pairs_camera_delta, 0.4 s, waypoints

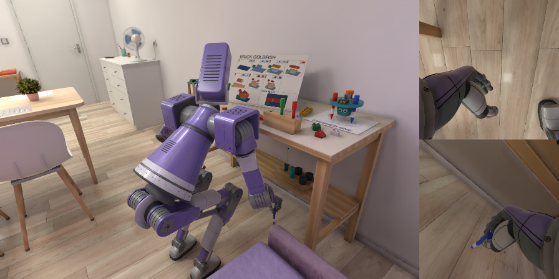R 400 439 1435, 9 93 34, 84 -26 47, 10, tips 15 35 124, 23 61 125, 6 60 125, -10 43 56. L -144 361 1601, -34 81 -48, -9 -53 -84, 40, tips 15 -19 124, 24 -74 126, 6 -74 125, -10 -40 66. Base. Camera 1168, -6 -90 -43

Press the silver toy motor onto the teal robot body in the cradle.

R: position x=+0 y=+1 z=+0 grip=-10 thumb thumb_x=+1 thumb_y=+16 thumb_z=-6 index index_x=-1 index_y=-8 index_z=-3 middle middle_x=+0 middle_y=-8 middle_z=-3 ring ring_x=+0 ring_y=+0 ring_z=+0 | L: position x=-26 y=+36 z=+24 rotation rx=+13.3 ry=-33.8 rz=+1.3 grip=-1 thumb thumb_x=+0 thumb_y=+0 thumb_z=+0 middle middle_x=+0 middle_y=+0 middle_z=+0 ring ring_x=+0 ring_y=+0 ring_z=+0 | base forward=+0 left=+0 turn_left=+0.0
